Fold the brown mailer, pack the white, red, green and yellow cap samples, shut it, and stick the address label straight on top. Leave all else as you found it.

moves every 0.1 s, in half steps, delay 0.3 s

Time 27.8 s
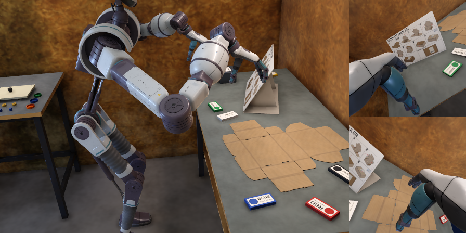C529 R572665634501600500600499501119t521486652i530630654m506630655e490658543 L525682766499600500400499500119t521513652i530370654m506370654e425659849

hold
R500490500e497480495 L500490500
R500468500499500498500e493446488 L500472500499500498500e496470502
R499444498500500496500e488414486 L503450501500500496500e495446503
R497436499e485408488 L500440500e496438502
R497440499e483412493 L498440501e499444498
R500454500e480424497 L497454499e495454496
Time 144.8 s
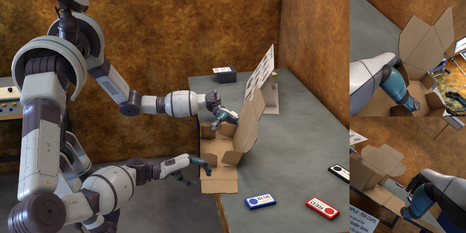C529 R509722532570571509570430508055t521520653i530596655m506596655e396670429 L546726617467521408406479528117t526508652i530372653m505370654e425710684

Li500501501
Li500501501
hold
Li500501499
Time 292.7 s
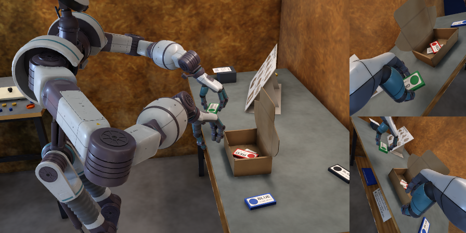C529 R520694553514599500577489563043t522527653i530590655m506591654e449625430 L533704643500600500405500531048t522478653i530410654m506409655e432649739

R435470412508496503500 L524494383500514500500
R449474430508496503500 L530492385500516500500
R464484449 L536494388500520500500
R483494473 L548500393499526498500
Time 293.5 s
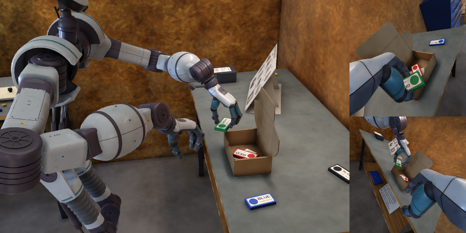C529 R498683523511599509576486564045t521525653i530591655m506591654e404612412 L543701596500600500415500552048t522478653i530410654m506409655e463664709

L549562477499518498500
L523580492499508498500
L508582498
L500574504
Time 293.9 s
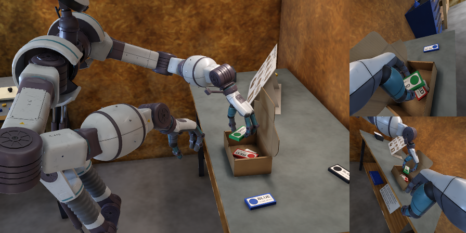C529 R498683523510599509576486564045t521525653i530591655m506591654e404612412 L558705582500600500429499570048t522478653i530410654m506409655e475663694

L499562503499500498500
L499546503
L500534500t502489499i499507499m500504499
L500518500t501496500i500502500m500501500
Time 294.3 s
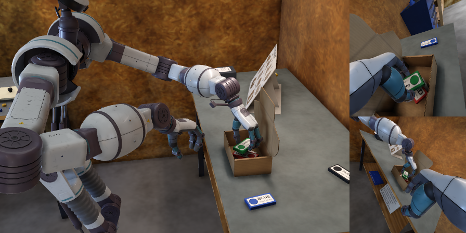C529 R498683523510599509576486564045t521525653i530591655m506591654e404612412 L561721581500600500431500573048t522478653i530410654m506409655e474669691

Lt500501500i500499500m500499500
L498506501
Lt500501500i500499500m500499500
Li500499500m500499500
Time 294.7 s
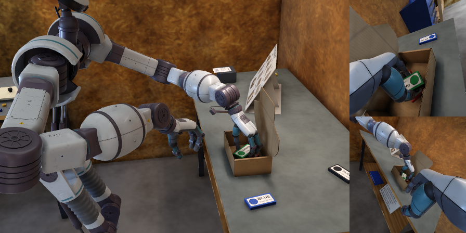C529 R498683523511599510576486564045t521525653i530591655m506591654e404612412 L561727581500600500431500573049t522479653i529410655m506409655e472671690

Lt500503500i500497500m500497500
Lt500507500i500492500m500491500
Lt500509500i500489500m500488500
Lt500509500m500489500
Lt500507500i500497500m500493499
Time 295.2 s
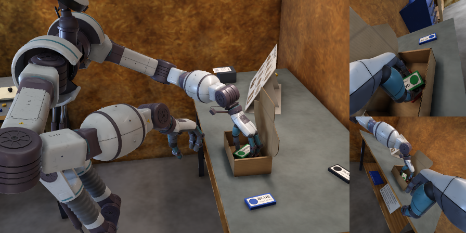C529 R498683523510599510576486564045t521525653i530591655m506591654e404612412 L561728581500600500431500573054t522481653i530406655m506406655e472671690

Li500501500
Lt500499500i500501500m500499500
Lt500495500i500501500
Lt500489500i500505500m500503500
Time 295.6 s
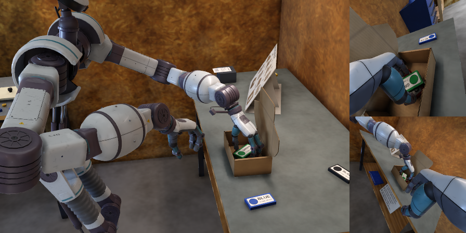C529 R498683523510599510576486564045t521525653i530591655m506591654e404612412 L561728581500600500431500573073t521489653i530397655m506395654e472672690

Lt501484499i500508500m500505500
Lt501484499i500509500m500505500
hold
Lt501497500i500501500m500500499
Lt500504500i500497500m500498500
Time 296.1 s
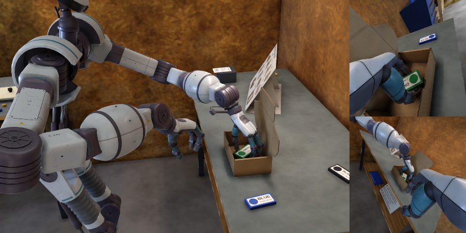C529 R498683523511599510576486564045t521525653i530591655m506591654e404612412 L561728581501600500431501573065t521484653i530400655m506397654e472672690

R501502497 Lt500510500i500493500m500496500
Lt500507500i500495500m500500501
hold
Lt500496500i500504500m500505500
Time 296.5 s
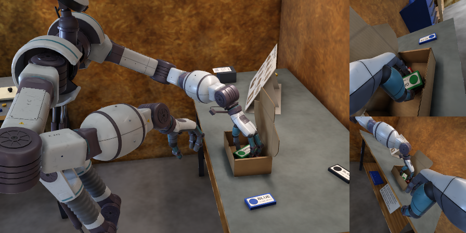C529 R498683523511599510576486564045t521525653i530591655m506591654e404612412 L561728581501600500431501573055t521477653i530404655m506399654e472672690

hold
hold
hold
L500474500t500498500i500501500e508482507
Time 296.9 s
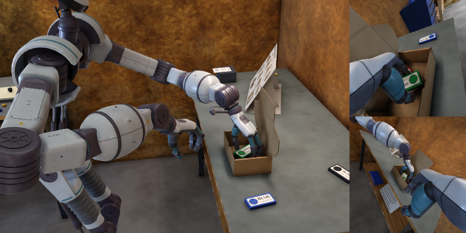C529 R498684523510599510576486564045t521525653i530591655m506591654e403612412 L561728581501600500431501573065t521484653i530400655m506398654e472672690

L500442500t500501500i500498500m500498500
L501408502t500505500i500495500m500496500
L493400508t500506500i500494500m500495500
L478406534497498499500m500497500
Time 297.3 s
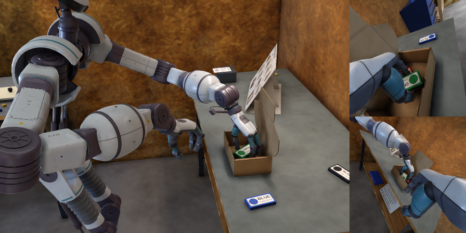C529 R498684523510599509576486564045t521525653i530591655m506591654e403612412 L561727581500600500431500573058t521481653i530403655m506401654e473671690

L460424562496496497500
L445450584496496497500
L439458591496496497500e437474594
L436464593496496497500e429470596
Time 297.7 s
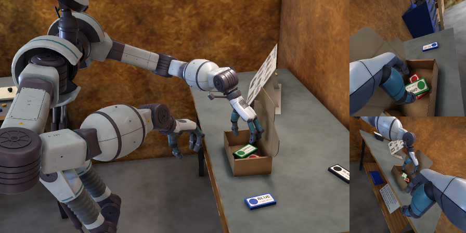C529 R498683522511599510576486564045t521525653i530591655m506591654e403612412 L560708583501600499431501572068t521486653i530398655m506397654e474664695

L437466590496494497500e422468593
L437466590495494498500e418466589
L438464592495496498500e412458587
L437466594496496497500e409452584
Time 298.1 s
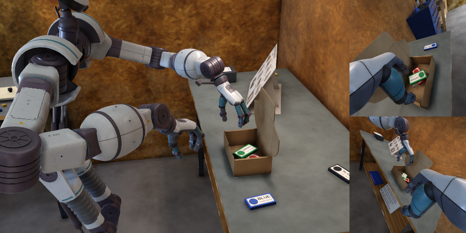C529 R498683523511599510576486564045t521525653i530591655m506591654e403612412 L548698601505600497429506570069t521487653i530397655m506397654e462659714

L438464592495496496500e405446582
L438468589496494497500e404440575
L444470582496496497500
L456474566497496499500
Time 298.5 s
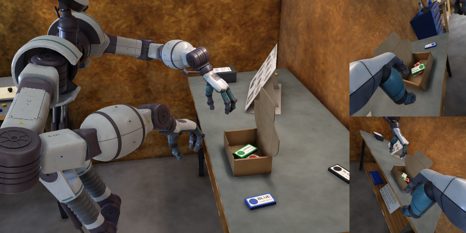C529 R498683523511599510576486564045t521525653i530591655m506591654e403612412 L536691619508599494427510567069t521487653i530397655m506397654e445651731

L468484546497498499500
L485494524
hold
hold
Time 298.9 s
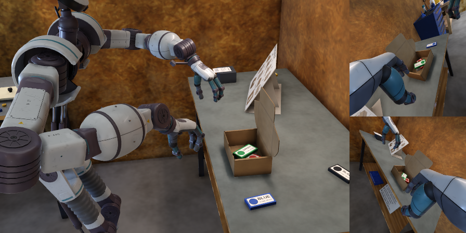C529 R498683523511599510576486564045t521525653i530591655m506591654e403612412 L525685635511599492425514565069t521487653i530397655m506397654e427639745

L502500499
hold
hold
B501502500
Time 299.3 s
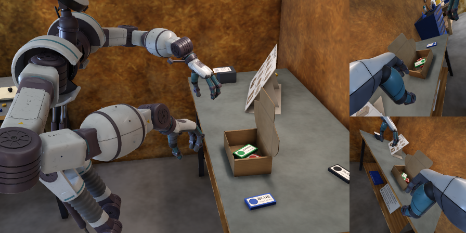C529 R498684523510599510576486564045t521525653i530591655m506591654e403612412 L524684638511599491425514564069t521487653i530397655m506397654e424636747

L500500500 B502505499
B504509499
B505511498
B506514498
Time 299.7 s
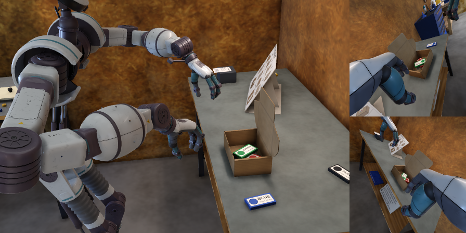C529 R498683523511599510576486564045t521525653i530591655m506591654e403612412 L524684638511599491425514564069t521487653i530397655m506397654e424636747

B507517497
B508519497
B509522497
B511524497
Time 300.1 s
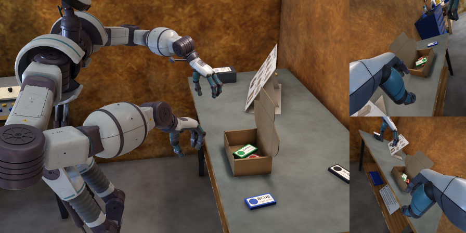C529 R500684526511599510576486563045t521525653i530591655m506591654e404612416 L526684641511599491425514564069t521487653i530397655m506397654e426636751

B512527496
B513529496
B513531496
B514533495
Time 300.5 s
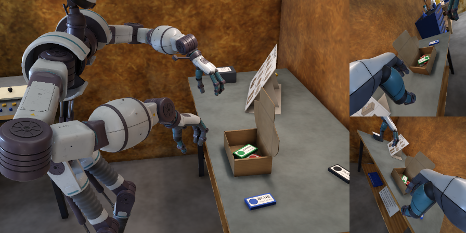C529 R503684534511599510576486563045t521525653i530591655m506591654e407612425 L530684648511599491425514565069t521487653i530397655m506397654e431636759

B515534495
B516536494
B517538495
B517540494
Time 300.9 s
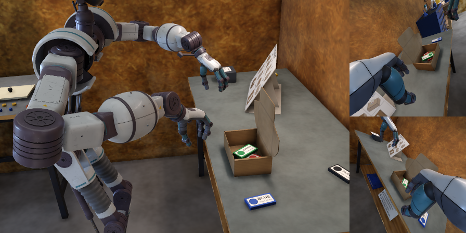C529 R508684544511599509577486562045t521525653i530591655m506591654e410612436 L536684659511599491426514566069t521487653i530397655m506397654e439636770

B518541494
B518541494
B519542494
B519543494
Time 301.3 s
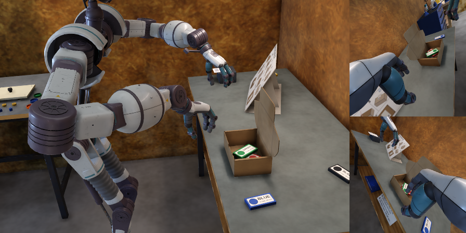C529 R514684557511599509578486561045t521525653i530591655m506591654e414612451 L544684671511599491427514567069t521487653i530397655m506397654e448636784

B519543493
B519543493
B519544494
B519544494
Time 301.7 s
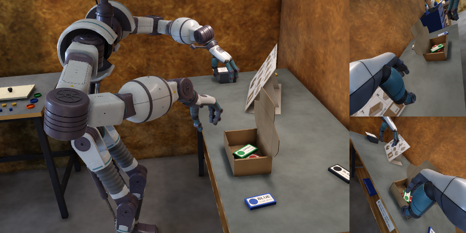C529 R521684572511599509579486559045t521525653i530591655m506591654e420612467 L553684685511599490428514568069t521487653i530397655m506397654e459636800

B519543494
B518542493
B518542494
B518541494
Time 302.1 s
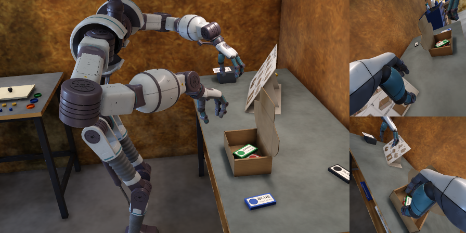C529 R528684587511599509580486558045t521525653i530591655m506591654e425612484 L562684700510599490430514570069t521487653i530397655m506397654e471636816

B518540494
B517539494
B516538495
B515536495
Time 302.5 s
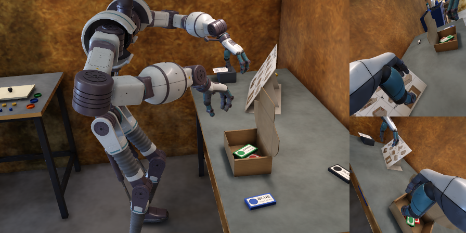C529 R535684601511599509581486557045t521525653i530591655m506591654e431612500 L571684713510599490431514571069t521487653i530397655m506397654e482636831

B515534495
B514532495
B513530496
B512527496
